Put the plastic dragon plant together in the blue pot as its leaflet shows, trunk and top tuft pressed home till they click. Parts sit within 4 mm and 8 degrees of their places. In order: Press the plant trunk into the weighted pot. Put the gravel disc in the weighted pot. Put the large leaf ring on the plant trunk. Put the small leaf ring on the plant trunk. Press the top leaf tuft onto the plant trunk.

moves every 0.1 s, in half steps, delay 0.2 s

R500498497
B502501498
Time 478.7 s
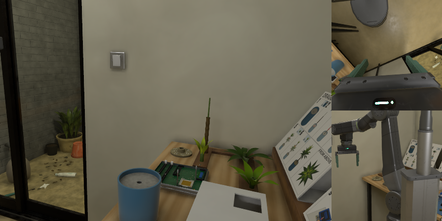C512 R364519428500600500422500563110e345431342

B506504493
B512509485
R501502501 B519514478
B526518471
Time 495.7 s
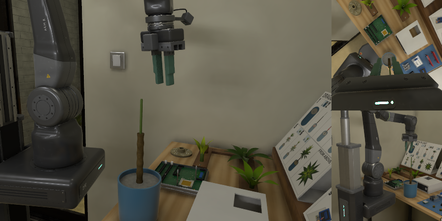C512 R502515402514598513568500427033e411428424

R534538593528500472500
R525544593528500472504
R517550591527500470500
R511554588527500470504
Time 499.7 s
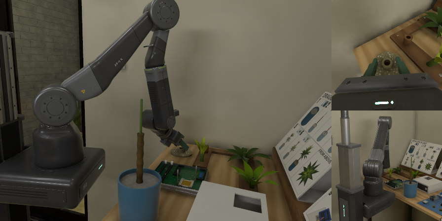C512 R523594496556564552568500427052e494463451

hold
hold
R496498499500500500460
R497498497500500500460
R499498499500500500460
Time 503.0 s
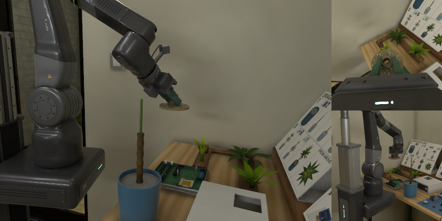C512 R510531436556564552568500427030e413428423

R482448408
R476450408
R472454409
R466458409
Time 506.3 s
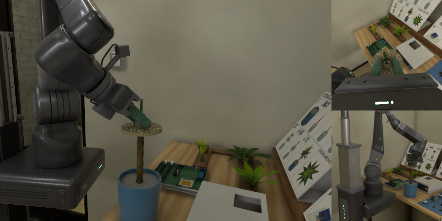C512 R489538386556564552568500427030e428429410

R500552503
R501560501
R501568501
R500572503
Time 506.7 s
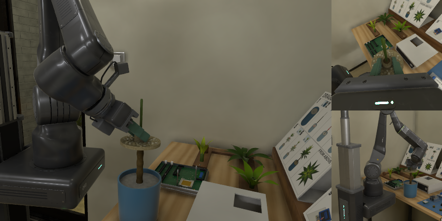C512 R488547386556564552568500427030e434431402

R500570503
R500560503
R500550503
R501538504
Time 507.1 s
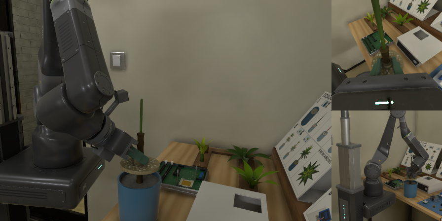C512 R489562385556564552568500427030e444437387

R501528504500500500514
R501514504
hold
R500502503
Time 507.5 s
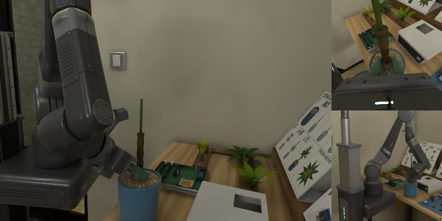C512 R488571385556564552568500427030e450442378

hold
hold
hold
hold
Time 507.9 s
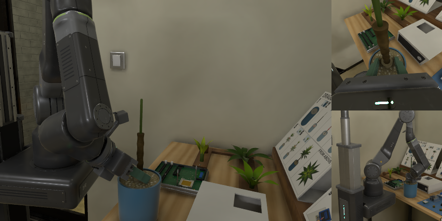C512 R489572386556564552568500427044e450443377

R486482489
R473464473
R467454462
R476450453500500500497
R508452446499496501497
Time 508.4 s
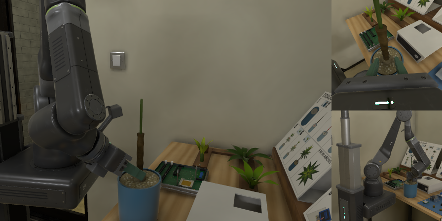C512 R485567382556564552568500427044e446441379

R545460446496492504500
R576474466492484508500
R595484493487478510496
R599492523486474511500
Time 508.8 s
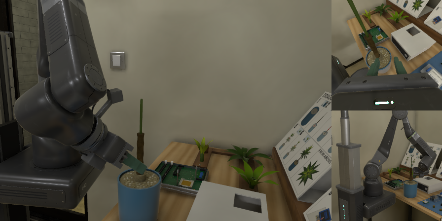C512 R489558370552567553571500430041e442437384

R595500544484474513500
R585506559483474511500
R576510571482472510495
R568514579482472507500
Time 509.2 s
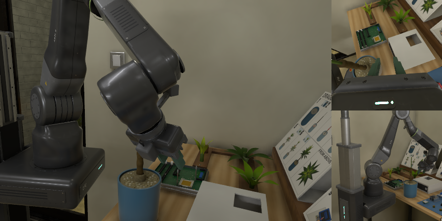C512 R510557376535577554584501445037e453438390

R565516585482472507500
R561518586482472507500
R558518586480472506492
R555518586480474503500
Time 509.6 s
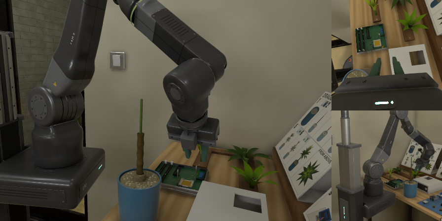C512 R525560393518586548593501464032e464440400

R555518586480474503500
R555520586480472503500
R557520588480472503500
R558518586480472500500
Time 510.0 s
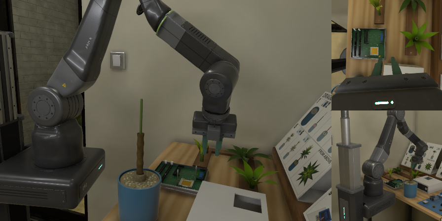C512 R538565411506593537599500484024e473443412

R559516585482472499500
R559516585480472497500
R561514583480472497500
R561512583480472497500
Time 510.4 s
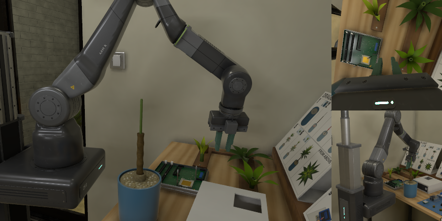C512 R552569430498597523600500506024e483449425

R564512583480472494500
R565510582482472493500
R565510582484474493500
R564510583490478496500
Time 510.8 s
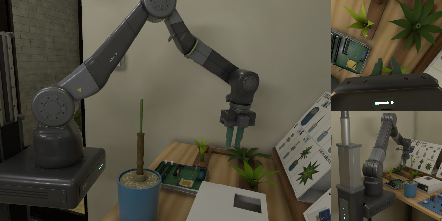C512 R566572449497600507596500527024e491457440

R562508582494484497500
R555510572497490497500
R545514562
R534520548
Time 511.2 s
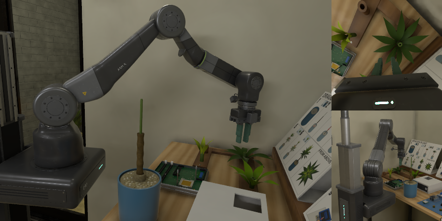C512 R580574467499600500591501541024e499469452

R523524534
R511526517
R501522504
hold
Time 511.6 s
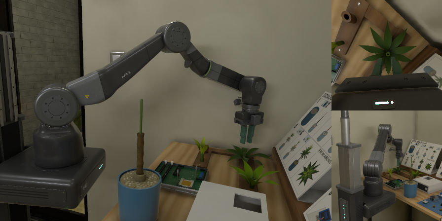C512 R587579476500600499591501542024e504480459

R497500497
R499498499
hold
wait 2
R496496496
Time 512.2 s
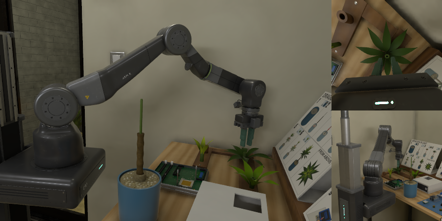C512 R587582477500600500591500542024e505482459

hold
hold
hold
R499514499
R500528497
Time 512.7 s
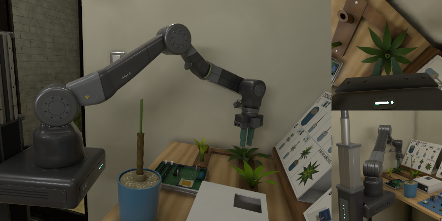C512 R587582476500600500591500542024e505482459

R500534497
R497532497
R496526499
R499518499
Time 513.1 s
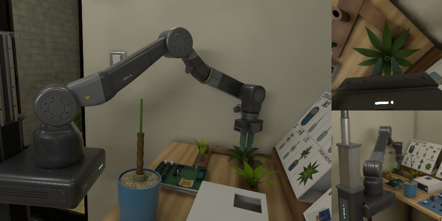C512 R587588476500600500591500542024e507484460

R499510499
hold
hold
R499498499500500500476
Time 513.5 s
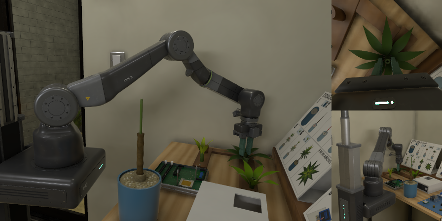C512 R587592476500600500591500542024e508487460

hold
hold
hold
hold
hold
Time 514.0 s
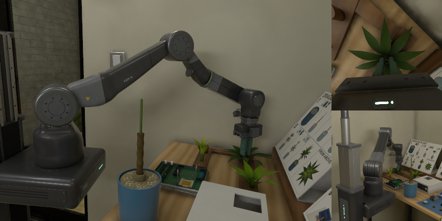C512 R587592476500600500591500542014e508487460

R496474499
R496448499
R493426496
R493416493
R482406484
R467402476
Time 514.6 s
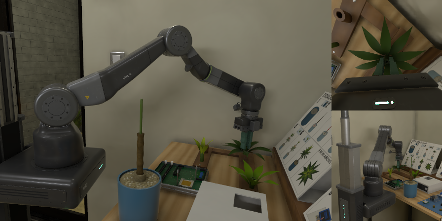C512 R586582476500600500591500542014e505482459

R453408465
R441418455
R432430446
R426438441
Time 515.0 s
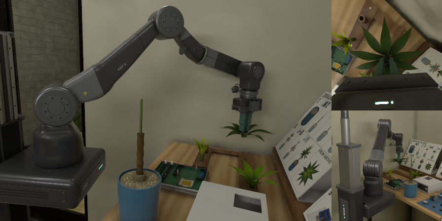C512 R580562471500600500591500542014e496467454

R424446438
R422450436
R424452435
R424452435
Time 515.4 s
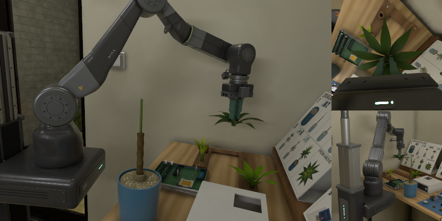C512 R565549459500600500591500542014e482451446

R425452434
R428450431
R431446431
R434444431
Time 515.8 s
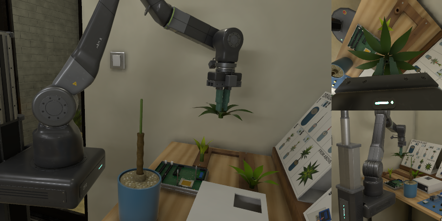C512 R549539445500600500591500542014e466439437

R435444429
R435446426
R434452425
R431458422
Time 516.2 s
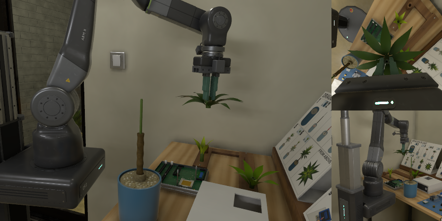C512 R534527430500600500591500542014e449432429

R429466424
R426470424
R425472425
R424472426
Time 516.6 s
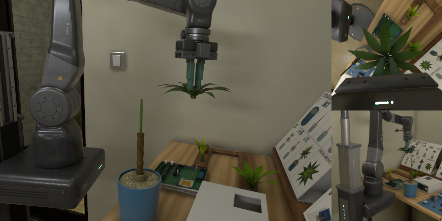C512 R520518414500600500591500542014e433429424

R422474428
R425476431
R434480439
R442484448
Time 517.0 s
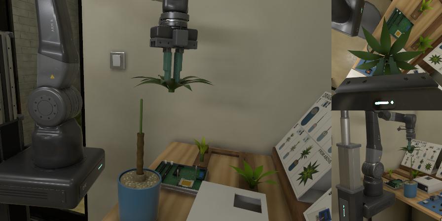C512 R503512398500600500591499542014e418428423

R453494459
R466504469
R482514482
R494518494
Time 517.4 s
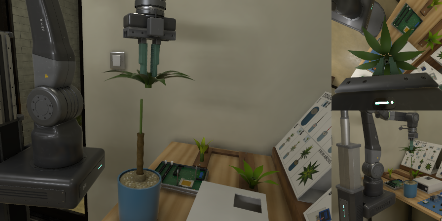C512 R490509387500600500591500542014e409428425

R500512500
hold
hold
hold
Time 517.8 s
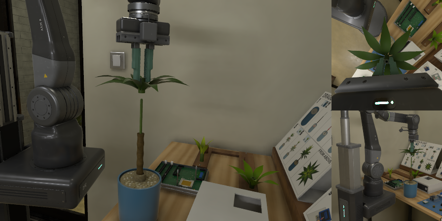C512 R488512384500600500591500542014e409428426

hold
R501500501
R503502503
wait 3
R500510500
